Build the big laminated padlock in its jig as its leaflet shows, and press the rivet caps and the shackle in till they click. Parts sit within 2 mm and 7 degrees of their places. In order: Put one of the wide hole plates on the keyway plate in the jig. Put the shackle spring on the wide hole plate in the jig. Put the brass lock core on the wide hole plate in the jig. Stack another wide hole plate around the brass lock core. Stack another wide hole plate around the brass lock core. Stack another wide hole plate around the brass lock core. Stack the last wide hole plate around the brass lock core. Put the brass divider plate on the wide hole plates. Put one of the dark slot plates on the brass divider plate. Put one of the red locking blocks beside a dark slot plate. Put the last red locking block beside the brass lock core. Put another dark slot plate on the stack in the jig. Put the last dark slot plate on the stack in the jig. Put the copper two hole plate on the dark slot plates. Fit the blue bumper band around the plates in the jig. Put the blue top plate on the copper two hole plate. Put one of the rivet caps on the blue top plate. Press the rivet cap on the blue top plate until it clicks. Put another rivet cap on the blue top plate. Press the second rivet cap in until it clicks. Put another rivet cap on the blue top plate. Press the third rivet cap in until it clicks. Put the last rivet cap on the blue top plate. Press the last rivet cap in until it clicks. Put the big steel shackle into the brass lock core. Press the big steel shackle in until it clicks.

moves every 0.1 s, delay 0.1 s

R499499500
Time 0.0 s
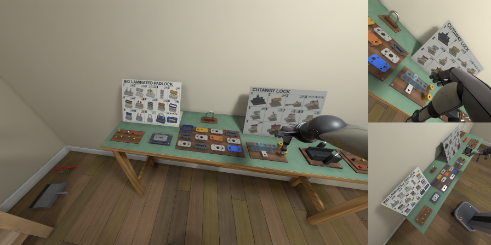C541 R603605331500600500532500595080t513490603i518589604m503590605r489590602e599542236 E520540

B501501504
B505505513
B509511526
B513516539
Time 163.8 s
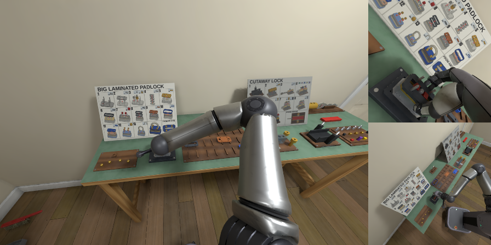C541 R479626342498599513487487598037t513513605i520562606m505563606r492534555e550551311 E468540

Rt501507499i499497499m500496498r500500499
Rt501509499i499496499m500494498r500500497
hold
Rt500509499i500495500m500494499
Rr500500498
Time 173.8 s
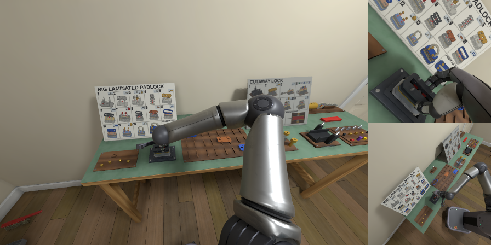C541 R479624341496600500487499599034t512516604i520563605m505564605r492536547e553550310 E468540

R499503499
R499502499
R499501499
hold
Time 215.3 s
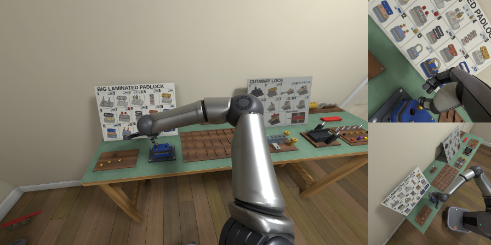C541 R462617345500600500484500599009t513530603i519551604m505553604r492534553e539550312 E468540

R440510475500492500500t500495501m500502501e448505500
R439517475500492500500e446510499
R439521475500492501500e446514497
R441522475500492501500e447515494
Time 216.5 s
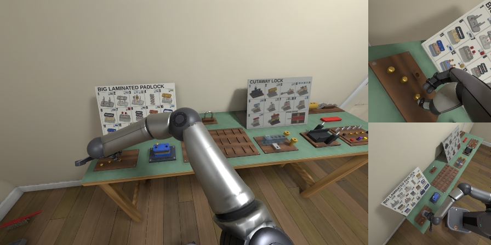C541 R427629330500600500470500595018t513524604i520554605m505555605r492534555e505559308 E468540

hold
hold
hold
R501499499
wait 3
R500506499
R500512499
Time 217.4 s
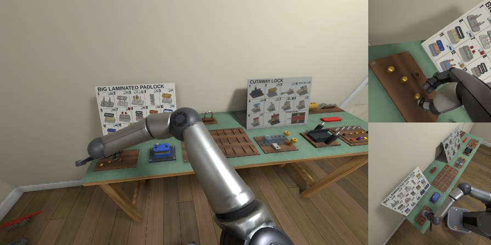C541 R427629330500600500470500595018t513524604i520554605m505555605r492534555e506559308 E468540

R500517499
R500516499
R500512499
hold
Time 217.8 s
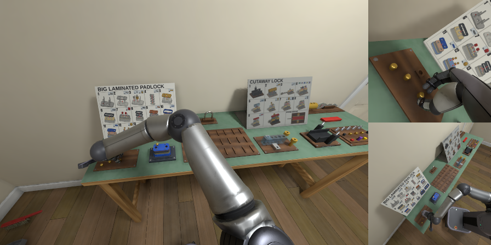C541 R427635330500600500470500595018t513524604i520554605m505555605r492534555e505561308 E468540

hold
hold
Rt500503500i500497500m500496500
Rt500504500m500495500
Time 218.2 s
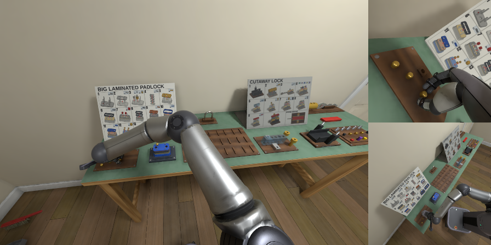C541 R427635330500600500470500595017t513524604i520554605m505555605r492534555e504561308 E468540

Ri500496500
Rt500504500i500496500m500495500
Rt500504500i500496500m500495500
Rt500504500i500496500m500495500
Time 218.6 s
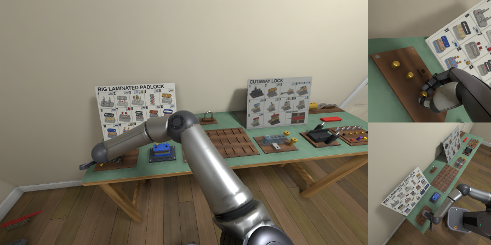C541 R427635330500600500470500595008t513528604i520549605m505548605r492534555e504561308 E468540

Rt500499500i500496500m500499500
Rt500503499i500499500m500499499
Rt500508498i499498499m500497498r500500499
Rt501510497m499496498r500500497
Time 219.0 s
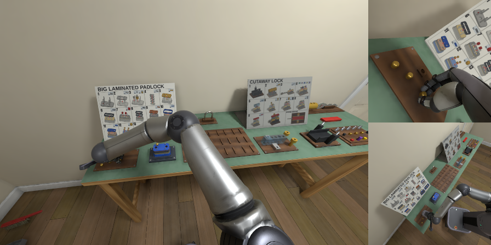C541 R427635330500600500470500595007t513528605i520548605m506547605r492534555e504561308 E468540

hold
Rt501509497i499496498m499495498
R500498499r500500498
R500488499r500500498
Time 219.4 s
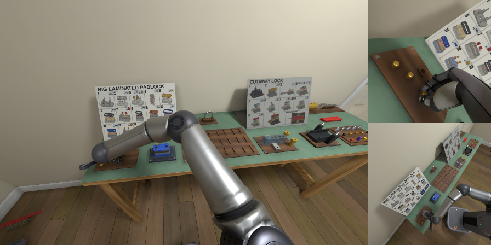C541 R427635330500600500470500595005t513530604i520548605m505547605r492534552e504561308 E468540

R502475500
R513464503500501500500t500508498r500500498e518481502
R528460506500503500500e531476504
R544464510500505500500m500496499r500500498e544477507
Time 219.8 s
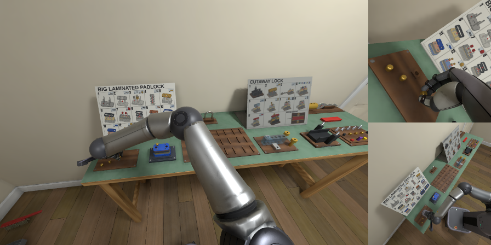C541 R430627331500600500471500596005t513530604i519548605m505546605r492534550e509556308 E468540

R556471513500506500500e553479508
R563477515500506500500e559483507
R566480516500507500500t499508497r500501499e562487505
R568484516500507499500e563491502
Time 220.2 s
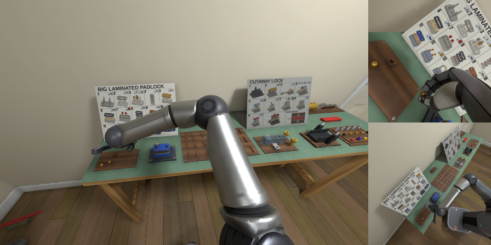C541 R448618336499600500477500597005t513530604i519548605m505547606r492534548e527550311 E468540

R568487516500507499500e563496499
R567493516500506499500
R564498515500506500500i500496499m500496498r499501499
R555502512
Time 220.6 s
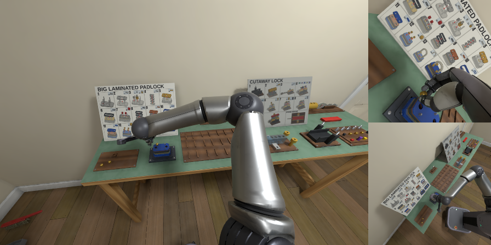C541 R470615342499600500484500599005t512530604i520548605m505547606r492535548e546549311 E468540

R543503509500503500500
R526503505
R513501503
hold
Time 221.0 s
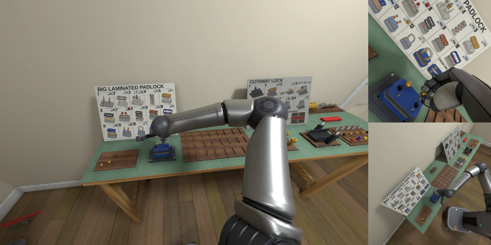C541 R480616345499600500487500599004t512530604i520548605m505547606r491536547e556551309 E468540

hold
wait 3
R499500499
R499502499
R499504499
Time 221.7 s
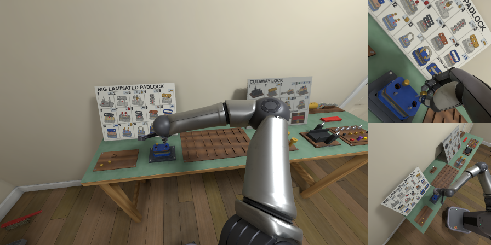C541 R481616345499600500487500599004t512530604i520548605m505547606r491536547e557551309 E468540

R500505499
R500506499
R500506499
R499506499
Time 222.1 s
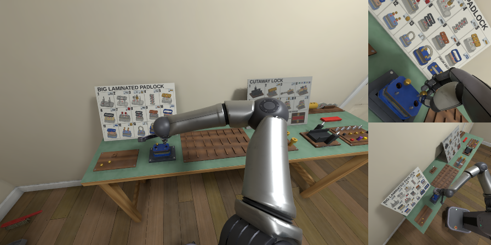C541 R481618345500600500487500599004t512530604i520548605m505547606r491536547e556552310 E468540

R499505499t500507498m500495497r500501500
R499505499
hold
hold
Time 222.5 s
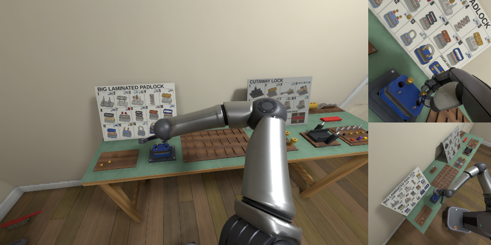C541 R481620345499600500487500599005t512530604i520548605m505546605r491536547e556552310 E468540

hold
R500500499
hold
hold
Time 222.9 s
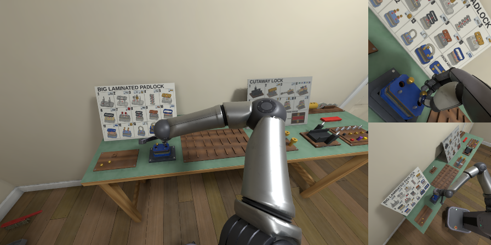C541 R481621345499600500487500599005t512530604i520547605m505546605r491536547e556552310 E468540

Rt500504499i499498499m500498499
Rt499500500i500499500m500500501
Rt500498500i500502500m500502500
Rt500497500i500503500m500503500
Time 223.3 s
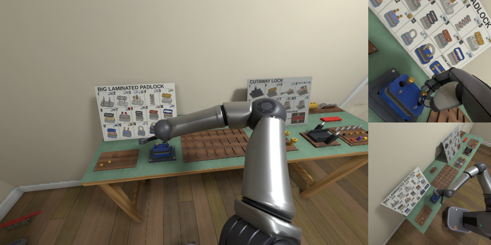C541 R481621345499600500487500599007t512528604i520548605m505547606r491536547e556552310 E468540

Rt500496500i500504500m500504499
Rt500495500i500506500m500507500r500499502
Rt500497500r500499504
Rr500499504
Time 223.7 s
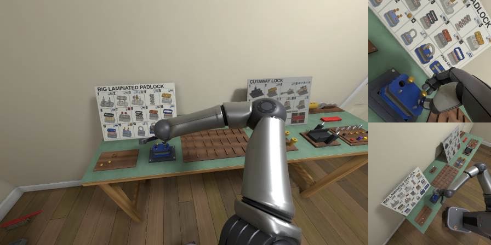C541 R481621345499600500487500599017t512524604i520554605m505554605r491536549e556552310 E468540

Rr500499505
hold
R499496499r501499504
R499491499e502499499
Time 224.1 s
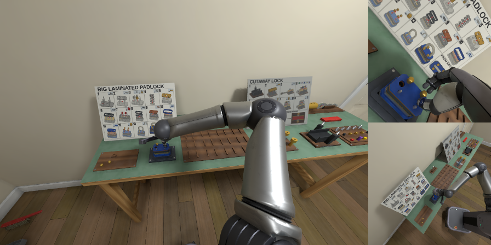C541 R481621345499600500487500599019t512523604i520555605m505555605r491534554e556552310 E468540

R499488502e502499499
R499488507500500499500e501500500
R499491511
R499495512
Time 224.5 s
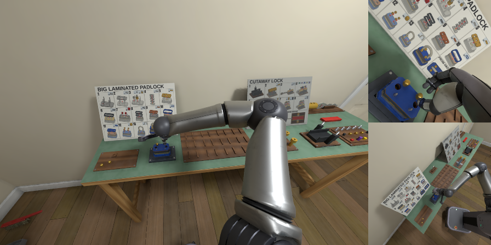C541 R481617347500600500487500599019t512523604i520555605m505555605r492534555e556552310 E468540

R499498510
hold
R499501502
R499504500
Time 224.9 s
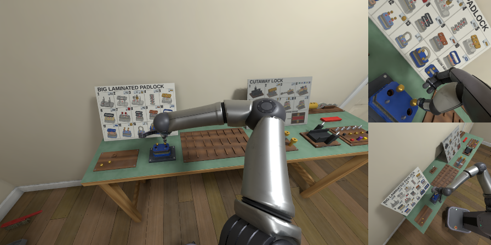C541 R481617350500600500487500599019t512523604i520555605m505555605r492534555e555553310 E468540

R499507499
R500509499
R500509499
hold
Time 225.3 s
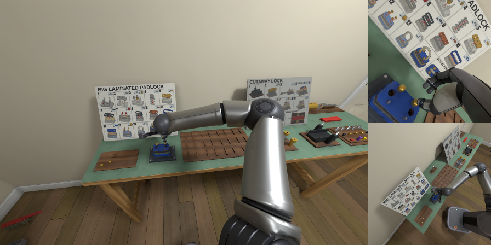C540 R480618350500600500487500599018t512524604i520555605m505555605r492534555e555553311 E468540

R500508500
Rt501498501
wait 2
R494501499t501501500m500499500
R485494496t501505499i499497500m500497499r500500498
R469493491500499499500t501499501i499500500m501500500r499500500
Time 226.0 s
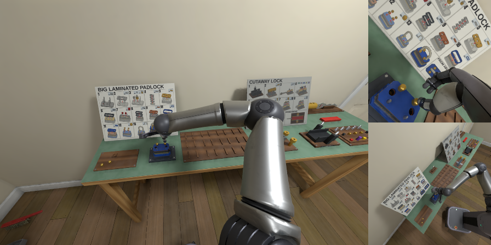C540 R480618350500600500487500599017t511525604i520555605m505555605r492534555e553553311 E468540

R454494486501498500500t501498501m500501500
R444499481501496500500i500501500r500500501e451494505
R439505479500495500500e446499505
R437510479500494500500e443503503
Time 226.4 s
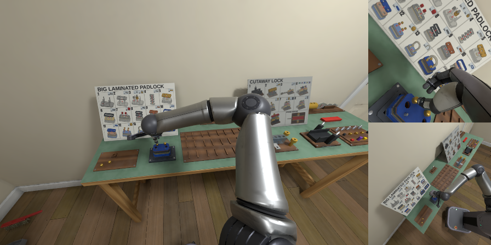C541 R467617345501600500484500599018t513524605i519555605m505555605r491534555e540550312 E468540

R437513479500494500500e442506500
R436514478500494501500e442509497
R436515478500494501500e443513495
R437515478500494501500e443516492
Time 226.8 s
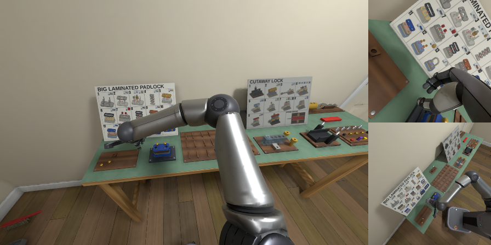C541 R447621339501600500478500598018t513524605i520555605m505555605r492534555e521552311 E468540

R438515479500494500500e444518489
R439515479501495500500e445520485
R442514480501496501500e449522483
R451512483501497501500
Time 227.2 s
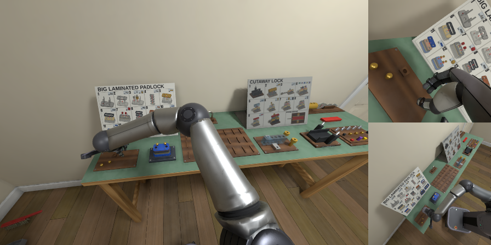C541 R425627331501600500472500596018t513524605i520555605m505555605r492534555e504558307 E468540

R462509486500498501500
R476505491
hold
hold
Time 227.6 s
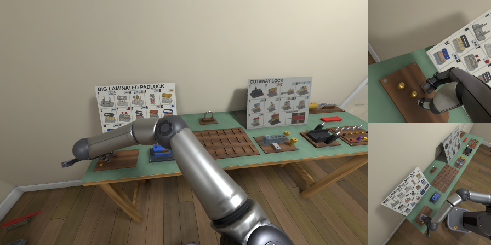C541 R416629328501600500470500595018t513524605i520555605m505555605r492534555e496562303 E468540

hold
hold
R500506499
R500512498
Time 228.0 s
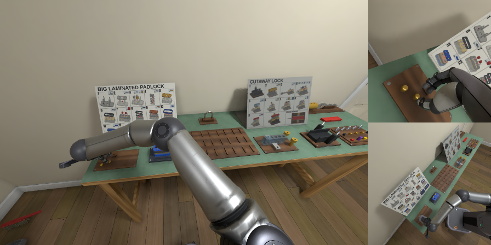C541 R415629328500600500470500595018t513524605i520555605m505555605r492534555e495563302 E468540

R500517498
R500516499
R500512499
hold
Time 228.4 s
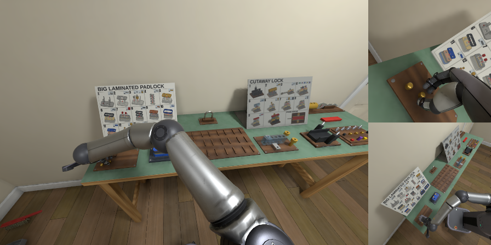C541 R415635328500600500470500595018t513524605i520555605m505555605r492534555e494565302 E468540

hold
hold
Rt500506500i500496500m500495500
hold
Rt500506500i500496500
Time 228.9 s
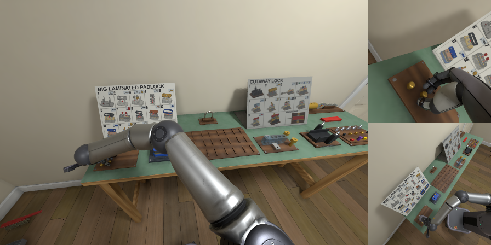C541 R415635328500600500470500595015t512525605i520553605m505553605r492534555e494565302 E468540

Rt500507499i500496500m500495500
Rt500506499i500496500m500495500
Ri500496500
Rt500501499i500495500m500501499
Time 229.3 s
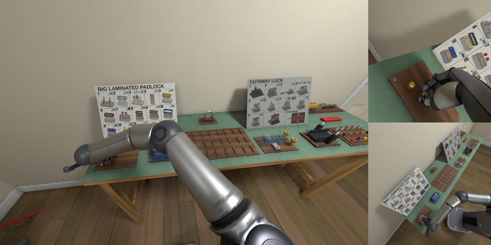C541 R415635328500600500470500595007t513529605i520549605m505549606r492534555e494565302 E468540

Rt500505499i500499500m500498499
Rt501510497i499498499m500496498r500500498
Rt501511496m500494498
Ri499497498r500500497
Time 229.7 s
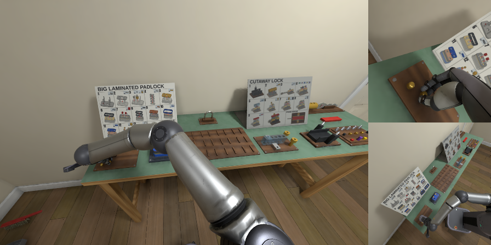C541 R415635328500600500470500595005t513530605i520548606m505548605r492534554e494565302 E468540

Rt501510497i499496498
R500493499r500500498
R500481499r500500498
R508469500e513483504
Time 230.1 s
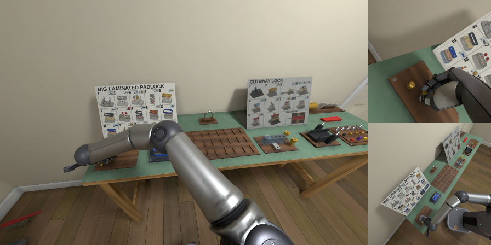C541 R415634328500600500470500595005t513531604i520548605m505548605r492534552e494564302 E468540

R522461502500502500500t500509497r500500498e525476509
R540462505500503500500
R554468507500505500500r500500498
R564474509500506500500
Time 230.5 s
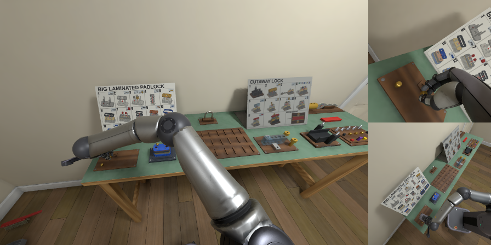C541 R423624329500600500472500596005t513531605i520548605m505548605r492534550e505556306 E468540

R569479509500507500500e561475513
R571482509500507500500r500501499e564480510
R572486509500507500500e565486508
R572490509500507500500e565491504
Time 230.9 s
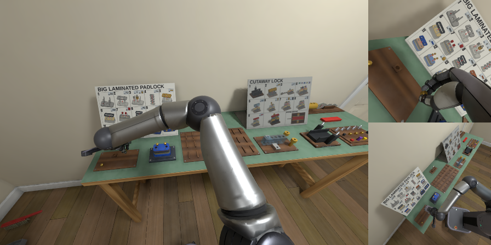C541 R444617333499600501479499598005t513531605i520548605m505548605r492535548e524549310 E468540

R570496509500506499500e564497502
R564500507500505499500r499501499
R552503506500504499500
R537503503
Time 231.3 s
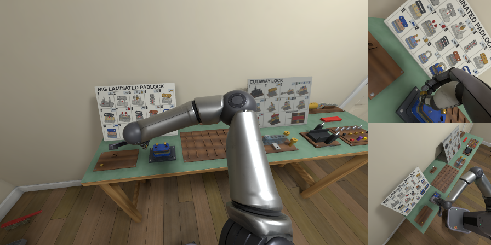C541 R465616336499600501485499599005t513531605i520548605m505548605r491536547e543548310 E468540

hold
R509501500
hold
hold
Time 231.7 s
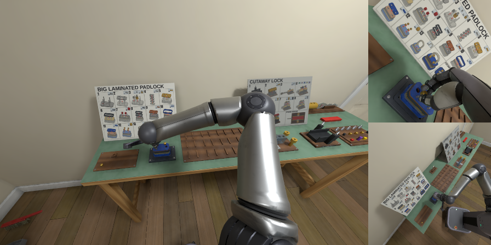C541 R472616337500600501487499599005t513531605i520548605m505548605r491536547e548548310 E468540

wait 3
R499500498
R499502498
R499504498
R499505499
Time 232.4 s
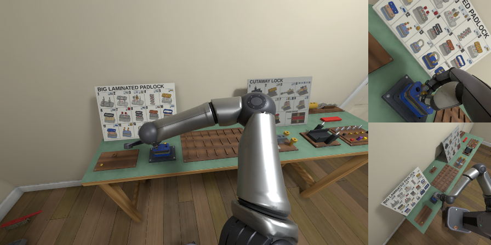C541 R472617337500600501487499599005t513531605i520548605m505548605r491536547e548549310 E468540

R499506499
R499506499
R500506499
R500505499
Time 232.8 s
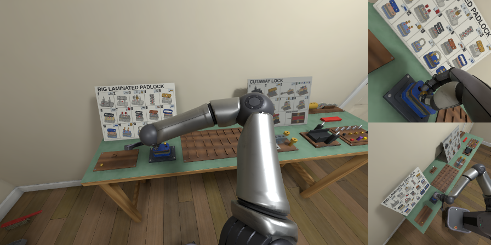C541 R472619337500600501487499599005t513531605i520548605m505548605r491536547e547549310 E468540

R500505499
hold
R499502499
hold
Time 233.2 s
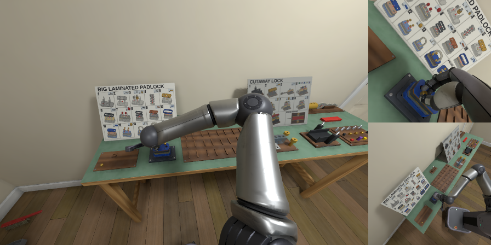C541 R472621337500600501487499599005t513531605i520548605m505548605r491536547e547550311 E468540

hold
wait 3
R499500499
hold
hold
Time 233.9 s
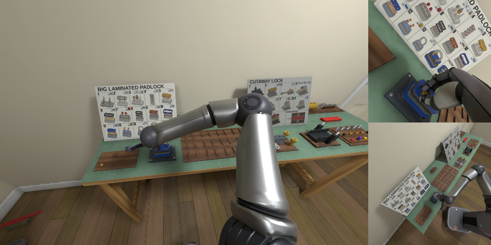C541 R472621337500600501487499599005t513531605i520548605m505548605r491536547e547550311 E468540

Rt500505499i500498500m500497499
Rt501500500i500500501m500499500
R499500499t500498500i500502500m500502500
Rt500497500i500503500m500503500
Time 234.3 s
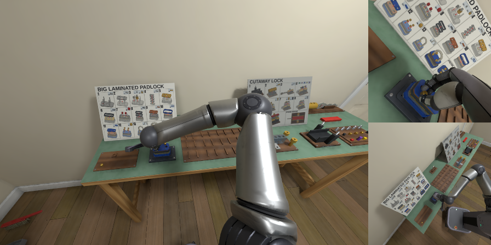C541 R472621337500600501487499599006t513530605i520549606m505549606r491536547e547550311 E468540

Rt500496500i500504500m500504500
Rt500494500i500506500m500506500r500499502
Rt500496500i500504500m500507500r500498505
Rm500507500r501498506
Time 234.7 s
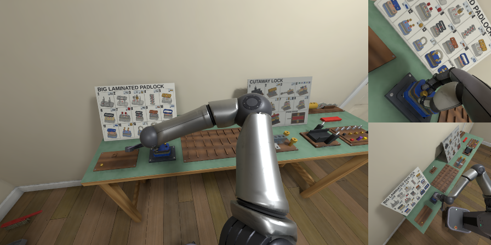C541 R472621337500600501487499599017t513524605i520555605m505553605r491535549e546550311 E468540

Rm500506501r501499505
Rr500500504
R499497499m501504501
R499491499r500500502
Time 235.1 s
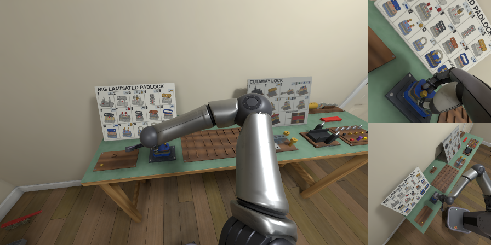C541 R472621337500600501487499599019t513524605i520555605m505556605r491534555e546550311 E468540

R499488503
R499488508
R499491512499500500500m500498500
R499495513m499497500
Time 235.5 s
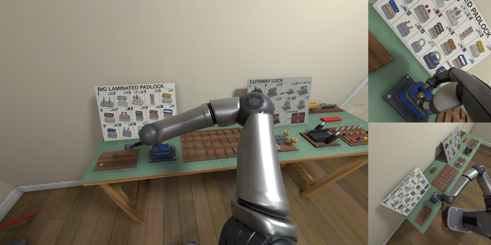C541 R472618338500600501487499599021t513524605i520555605m506559606r492534555e547549310 E468540

R499498511
Rm500498500
R499501502
R499504500e501505503
